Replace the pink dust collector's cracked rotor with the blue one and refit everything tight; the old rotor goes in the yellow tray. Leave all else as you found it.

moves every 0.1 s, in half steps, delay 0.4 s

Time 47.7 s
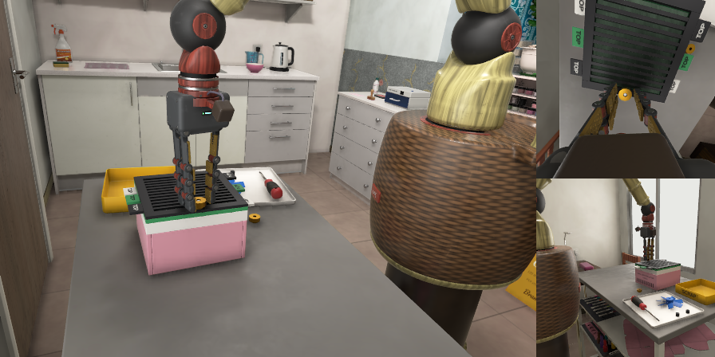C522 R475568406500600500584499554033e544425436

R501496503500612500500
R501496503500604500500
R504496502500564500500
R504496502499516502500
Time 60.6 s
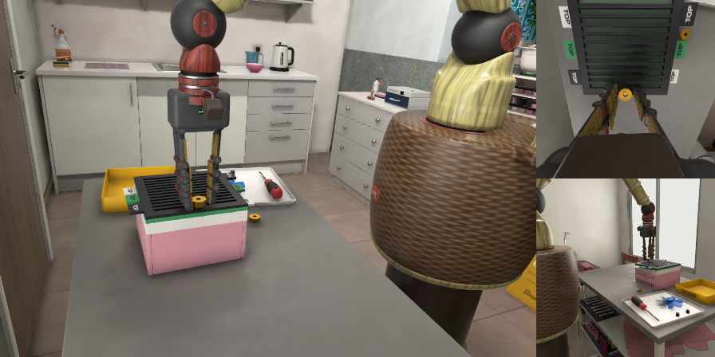C522 R475568406500600500593500536033e544425437

R503496503500604500500
R503496503500566500500
R502496501500516500500
R501496503500456500500
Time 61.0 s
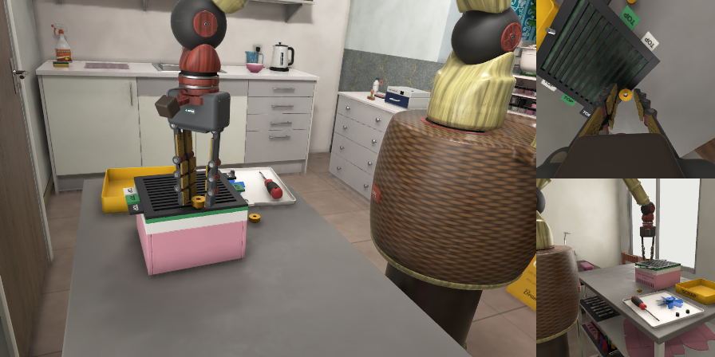C522 R475567406500600500589500454033e544425436

R501496503499410502500
R503496503499390502497
R503496503500386500500
R501496503500388500500
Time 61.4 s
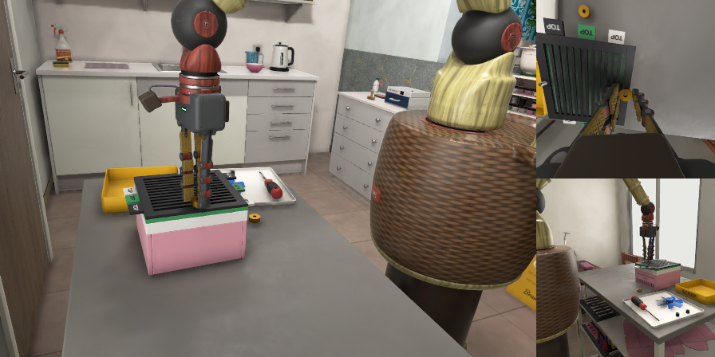C522 R475567406500600500557500418026e544425436

R501496503499388502500
R501496503499388502500
R501496503500388500500
R501496503500388500500
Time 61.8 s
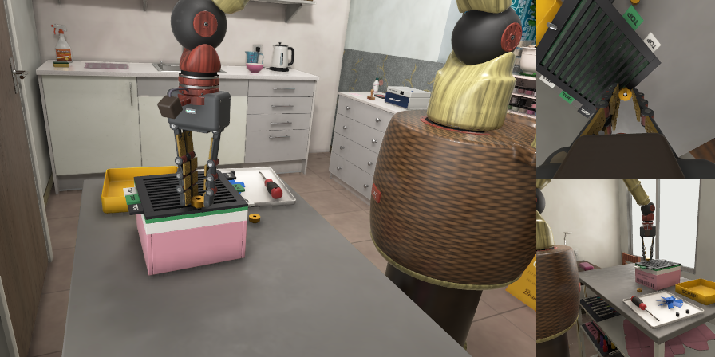C522 R475567405500600500598499479025e544425436

R503496503499388502500
R503496503499388502500
R504496502500386500500
R504496502500386500500
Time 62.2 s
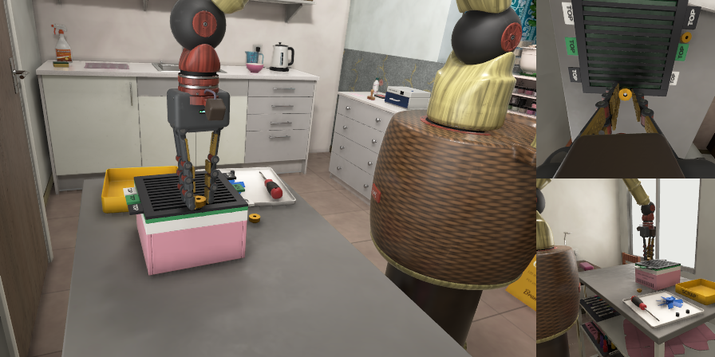C522 R475567406501600500581499559025e544425436

R504496502500388500500
R504496502500388500500
R504496502500388500500
R504496502500388500500
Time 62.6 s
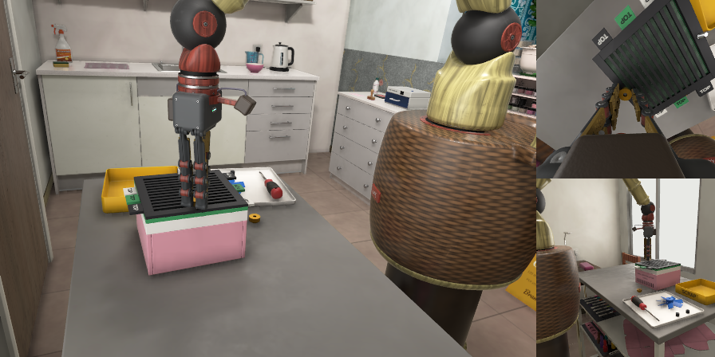C522 R475567406500600500510500600025e544425436

R505496504500388500500
R505496504500388500500
R505496504500388500500
R505496504500388500500
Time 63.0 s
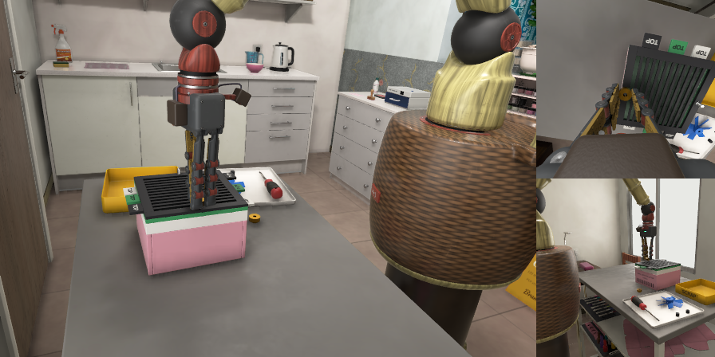C522 R474567406500600500432500573025e544425436

R505496504500388500500
R505496504500388500500
R505496504500388500500
R505494504499388502500
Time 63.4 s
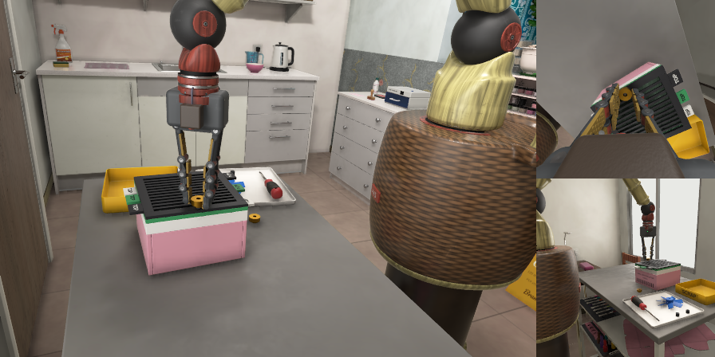C522 R474567405500600500400500498025e545424436

R503494503499388502500
R503494503500388500500
R503494503500394500500
R503494503500434500500
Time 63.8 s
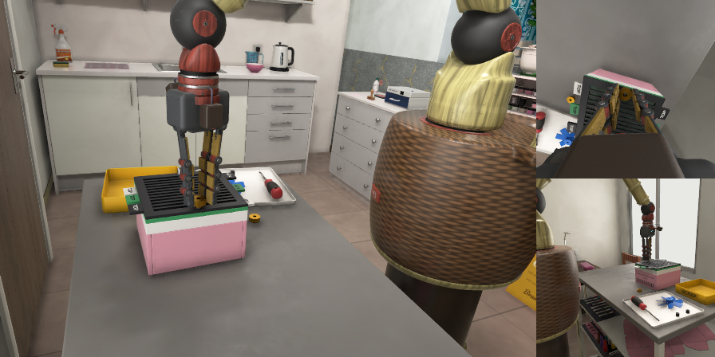C522 R475567405500600500435500424025e545424436

hold
R503496503500496500500
hold
hold
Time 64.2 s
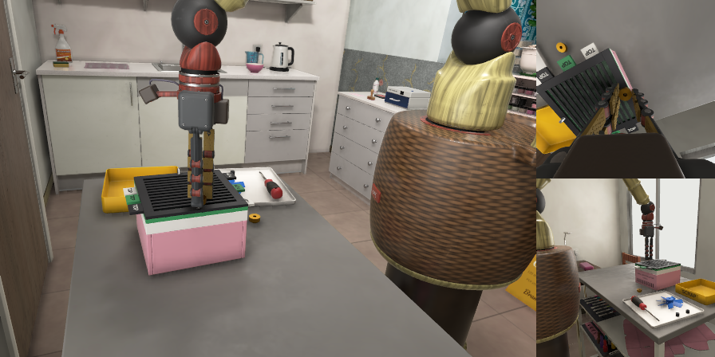C522 R475567405500600500512500401025e545424437

hold
R503492503
R503486503
R501484503
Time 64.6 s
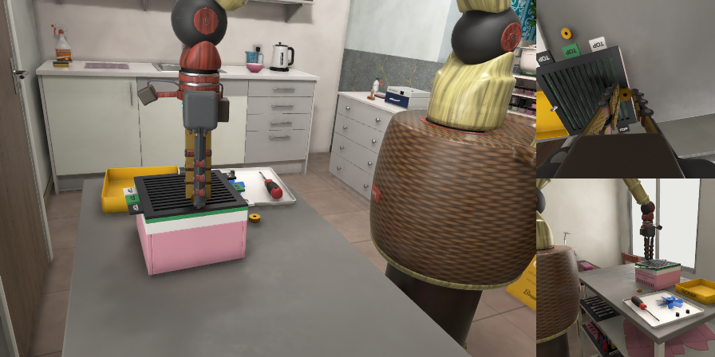C522 R475566405500600499523499403025e545424437

R501484503
hold
hold
hold
hold
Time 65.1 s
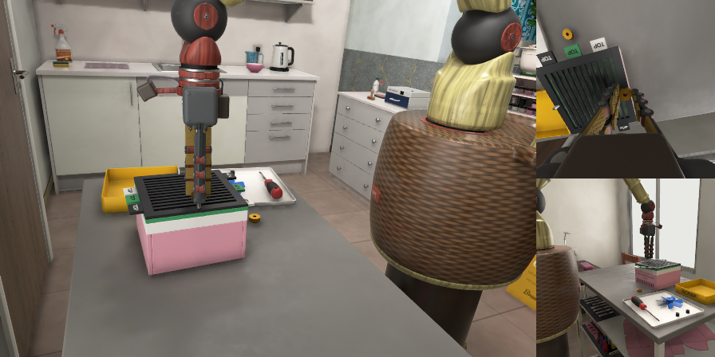C522 R475565406500600500523500403025e546423437

R506482502500512500500
R513468505500524500500
R531470508500530500500
R552484511500536500500
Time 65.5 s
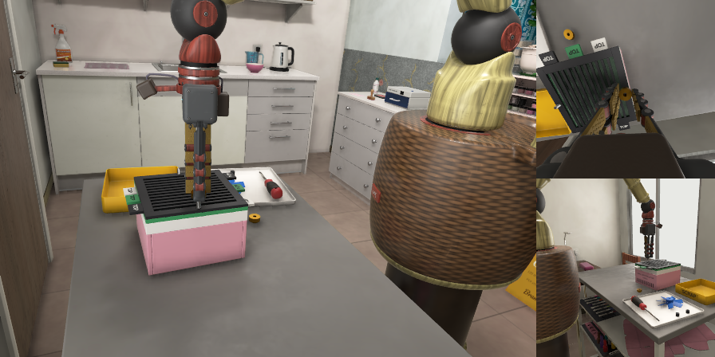C522 R475564406500600500522500403025e546423437

R576494514500548500500
R595496515500558500500
R607496518501564498500
R608498521501566498500
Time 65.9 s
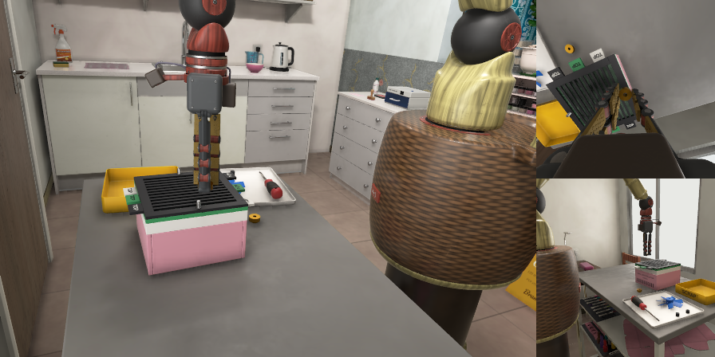C522 R479560407500600500504500400025e549419438

R598504519501566498500
R585514515501564498500
R565532511501562498500
R544550509499560497500
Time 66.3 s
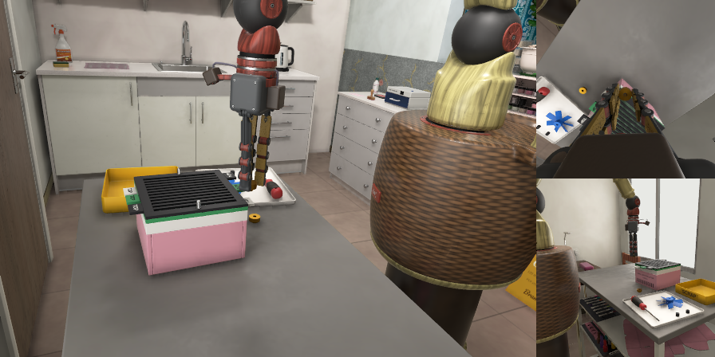C522 R499560410499600500461500408025e560412441

R524574505499562497500
R511590505500564500500
R505598504500564500500
R503596503500562500500
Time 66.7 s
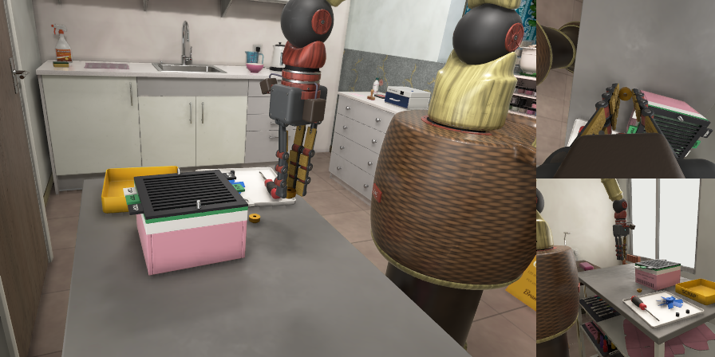C522 R516565413500600500423500436025e568408442

R503578503500552500500
R504556502499538502500
R502534501499520502500
R503520503499506502509
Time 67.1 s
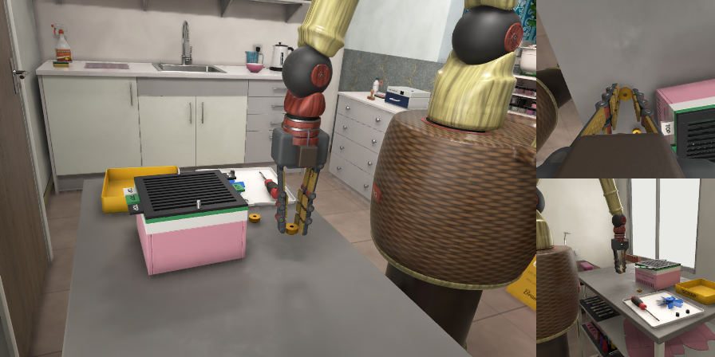C522 R517586413500600500402501479025e558420436

R501508503
hold
hold
hold
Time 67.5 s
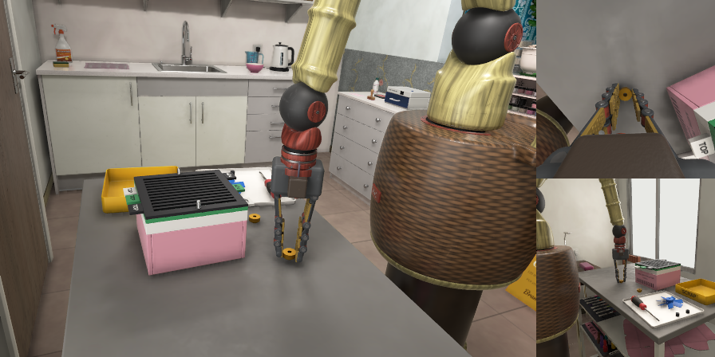C522 R518598413501600501400501502025e551430432

hold
hold
hold
R502480501
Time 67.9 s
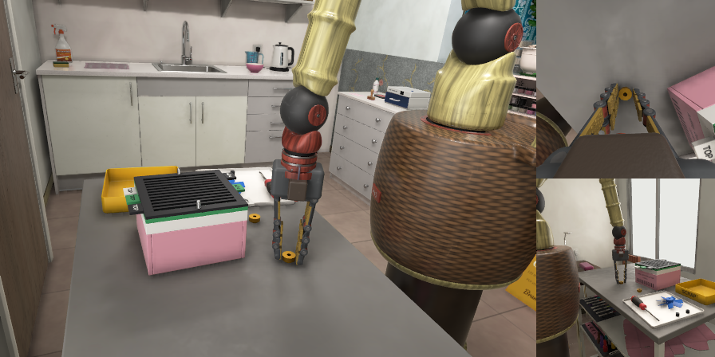C522 R518599414500600500400500502033e550431431

R502460501500506500503
R501436503498524499500
R503422503496542500500
R501410503496554500500
R499408502497558501500
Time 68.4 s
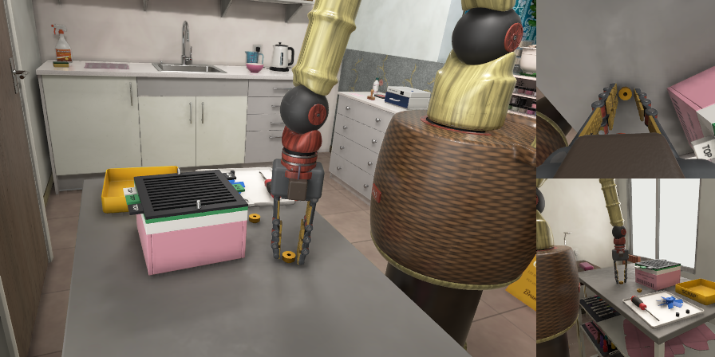C522 R518598413500600500400500502034e551430432

R493418506498556499500
R484432513498554499500
R471450523497552501500
R458464533497552501500
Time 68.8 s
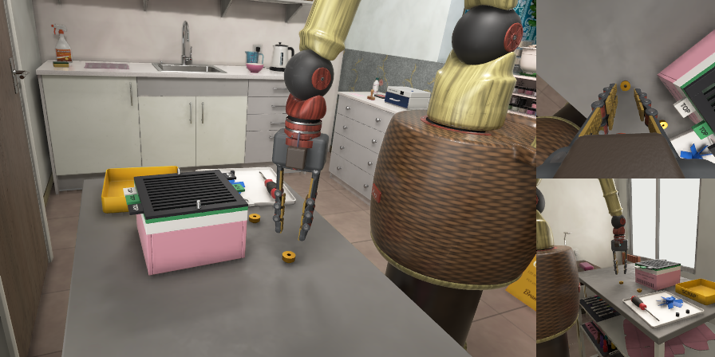C522 R518582414499600498404500530037e559418437

R448480541497552501500
R440490545498550504500
R452496539499540502500
R467496528499528502500
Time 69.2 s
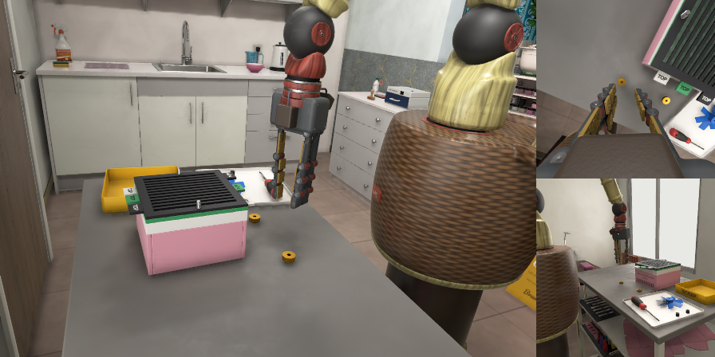C522 R514567416497600497424500565037e566409444

R486496514501514503500
R498494506
R504496502
R504498502500500500500
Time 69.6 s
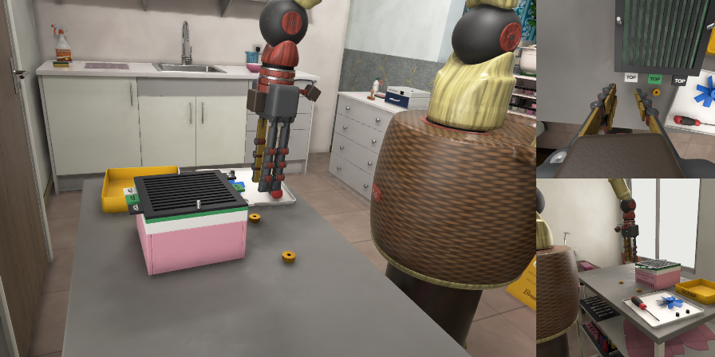C522 R502565424495600496452501588037e562410448

hold
R499500502
R498514499
R500530496
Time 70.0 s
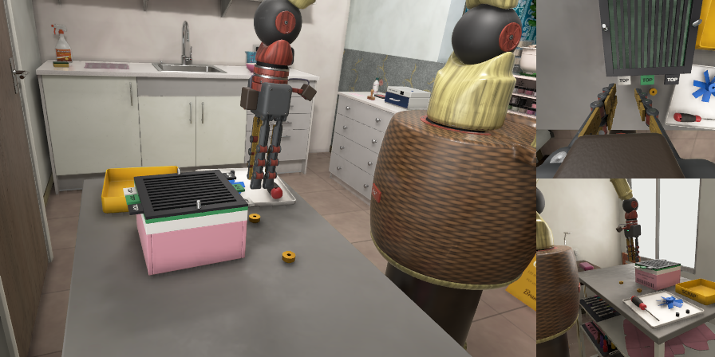C522 R500565426494600497458500591037e562410449

R502538496
R501536498
R500532500
R499526502
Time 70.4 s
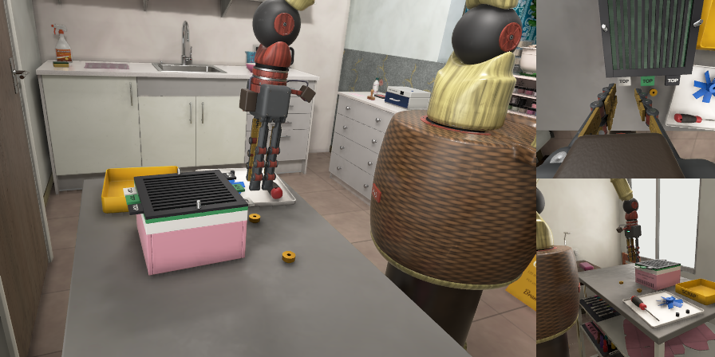C522 R499566426494600497458500591037e560411448

R497514501
R492504499
hold
R500496500
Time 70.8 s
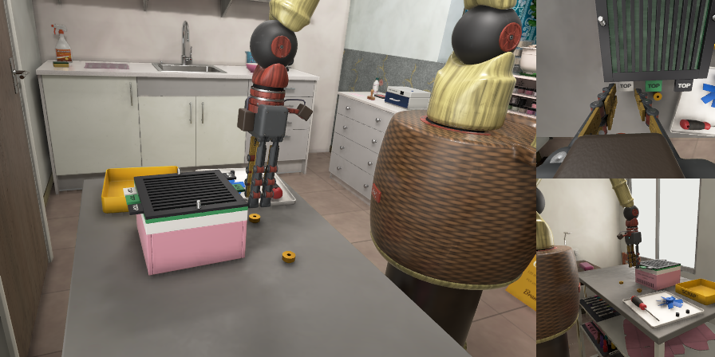C522 R499575424494600497458500591037e555416446

hold
R502496501500500500485
hold
hold
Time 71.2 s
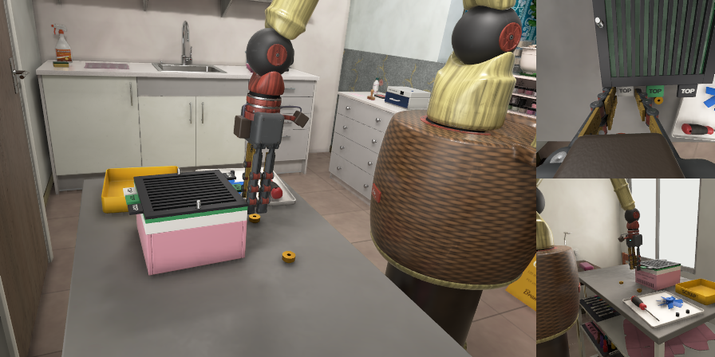C522 R498577424494600497458500591037e553418445

hold
hold
hold
hold
hold
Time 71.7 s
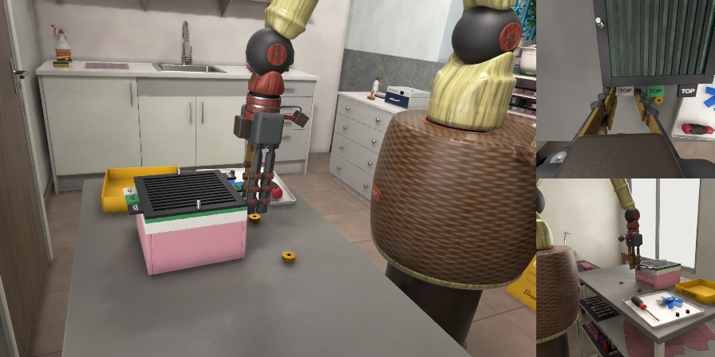C522 R498577424494600497458500591035e553418445

hold
hold
R501496503499500502490
hold
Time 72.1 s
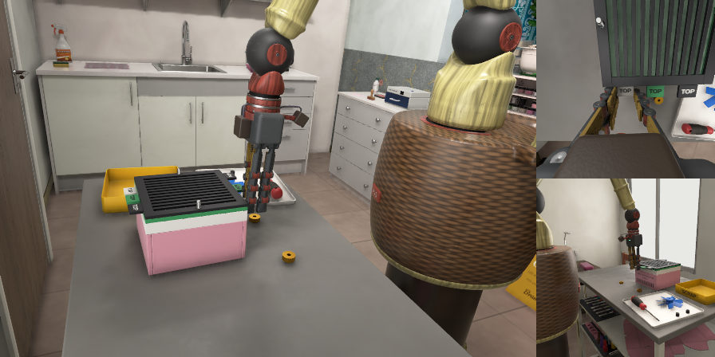C522 R498577424494600497458500591030e553418445

hold
hold
hold
hold
hold
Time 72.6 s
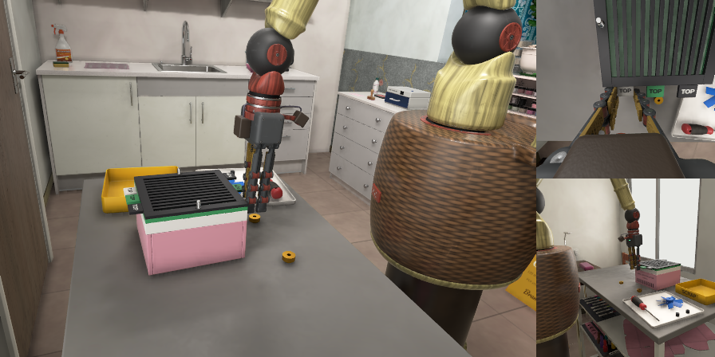C522 R498577424494600497458500591030e553418445

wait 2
R502496505
R501494507500500504500
R501488507
R501480507
R500474504
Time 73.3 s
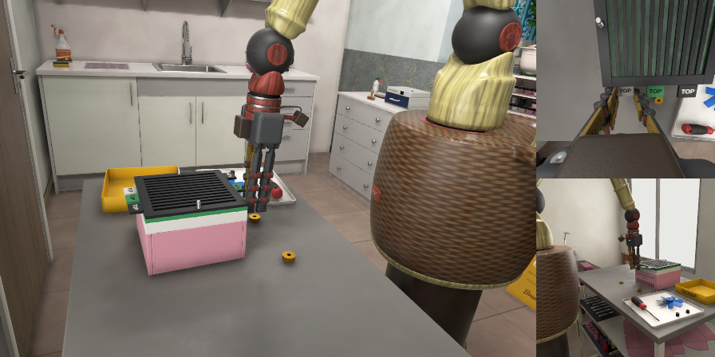C522 R498577424494600497458500591029e553418445

R500470504
R500470504
R500470504
R501470503
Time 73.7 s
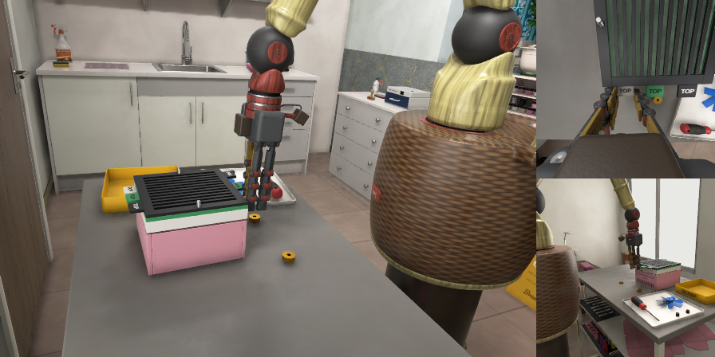C522 R498576425494600497457500590029e554417446

R501470503
R500472504
R500472504
R500470504
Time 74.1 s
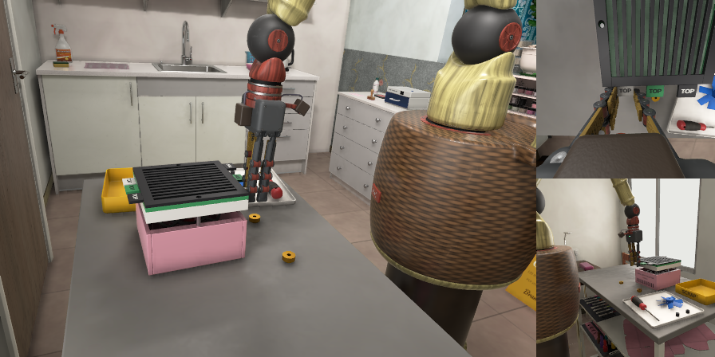C522 R498571425494600497457500590029e557414447

R501472503500502504500
R501480503
hold
hold
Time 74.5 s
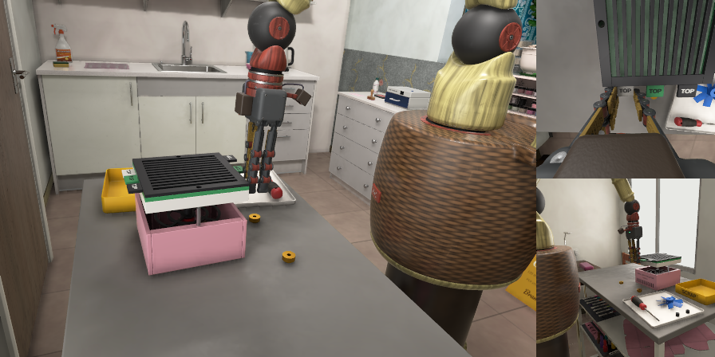C522 R498566425494600497457500590029e560412448

hold
R503486499499500502500
R508480497
R514484482499498502500
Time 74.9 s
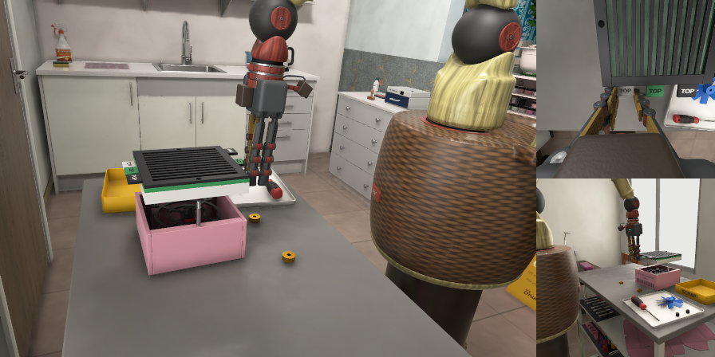C522 R498563425494600497458500591029e561410448

R521490465
R524492447500500504500
R529494434
R535496426
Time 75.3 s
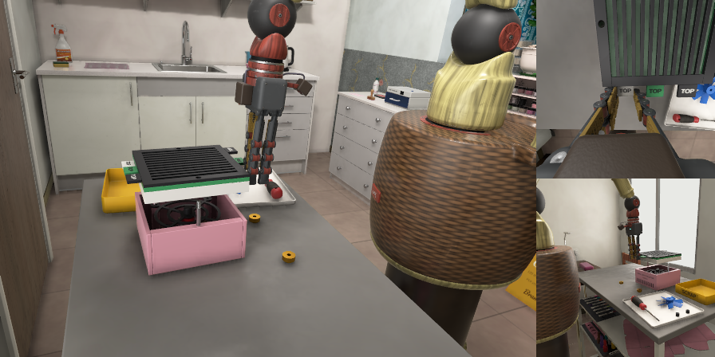C522 R498562424495600497458500591029e562409448

R536494424
R536494424
R536494424
R536494422
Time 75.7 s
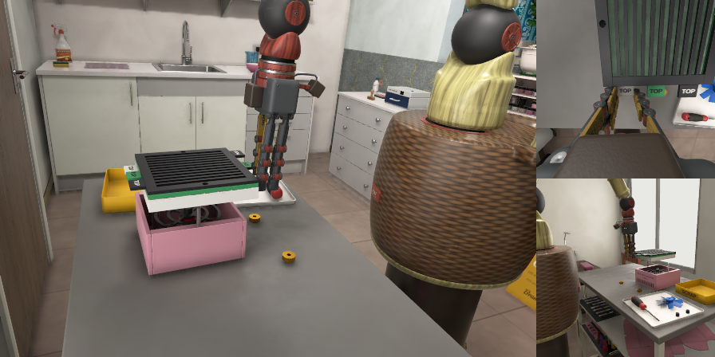C522 R503561413494600498457500590029e565409443

R535494421
R535494426
R532496433
R525500445
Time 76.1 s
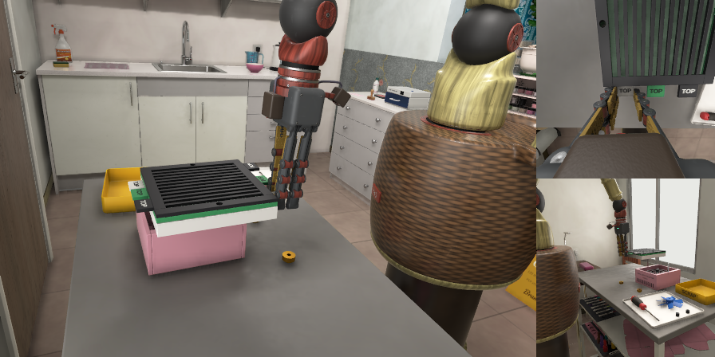C522 R511561396494600498457499590029e569409435

R521508459
R513522475
R506538490
R504554500
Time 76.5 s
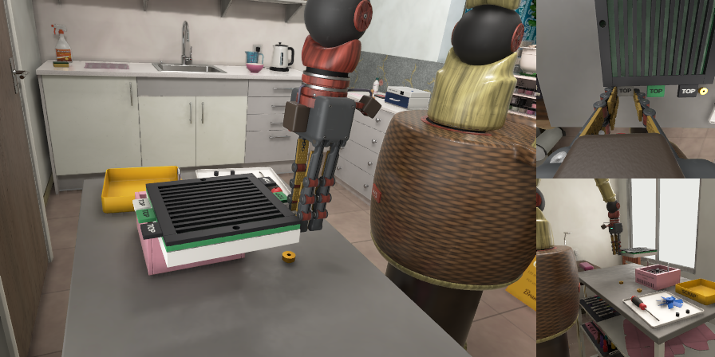C522 R519561379494600498457499590029e572411427

R501562503
R501564503
R503564503
R503562503
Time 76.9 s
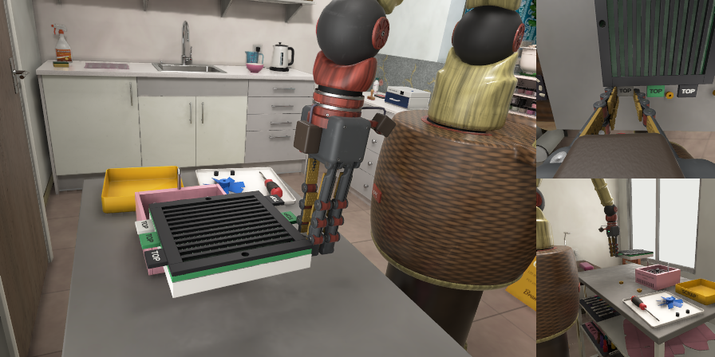C522 R522567372494600497457500590029e571415421

R502558505
R502548505
R501538503
R501524503
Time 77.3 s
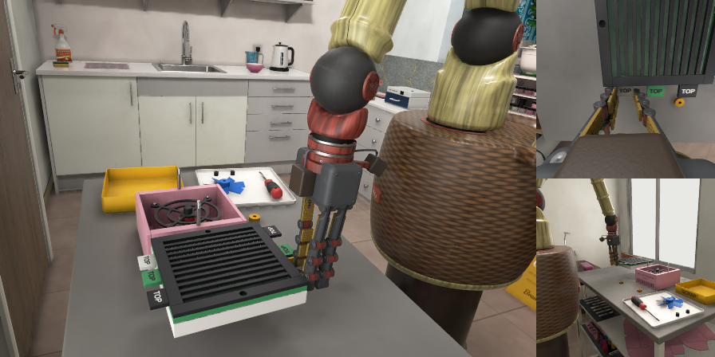C522 R522583372495600497457500590029e565424415

R501514503
R501508503
R501508503500502500510
R501502503500502500507
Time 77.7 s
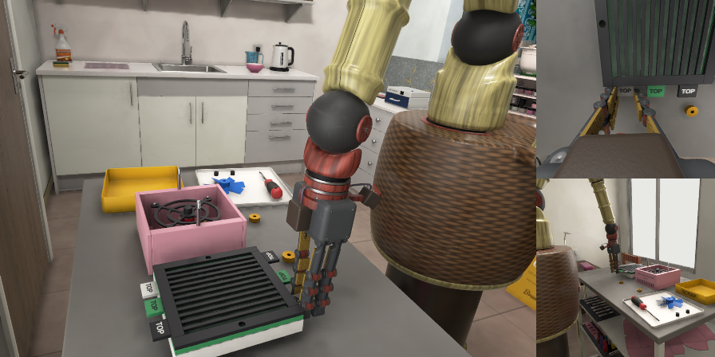C522 R522595372495600497457500590029e561433411

hold
R504498502
hold
hold
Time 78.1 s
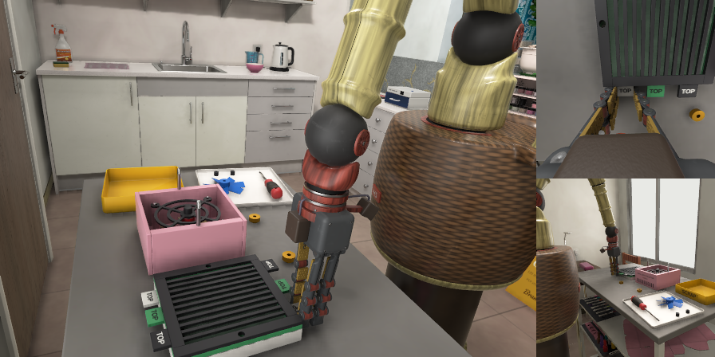C522 R522599372495600497458501591029e559436409

hold
hold
R508492506
R514484508
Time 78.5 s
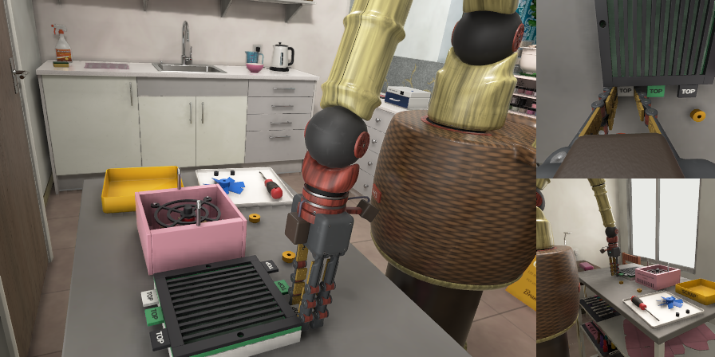C522 R522599372494600497458500591037e559436409

R512466507
R507452505500502500509
R503446510501512498500
R500450522501524498500
R495460543501530498500
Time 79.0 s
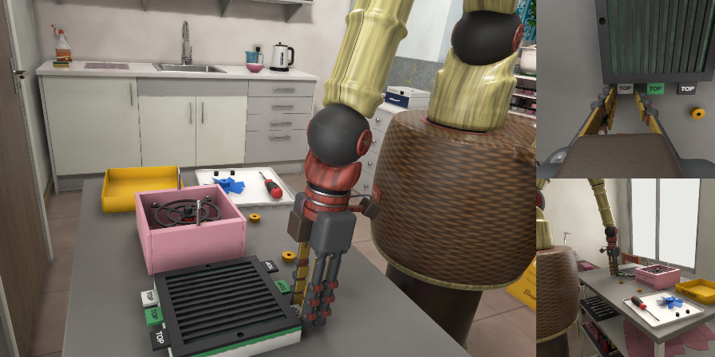C522 R523598373495600497458500591037e560435410

R496472568501534498500
R494484588501536498500
R492492603500538500500
R494498610501542498500
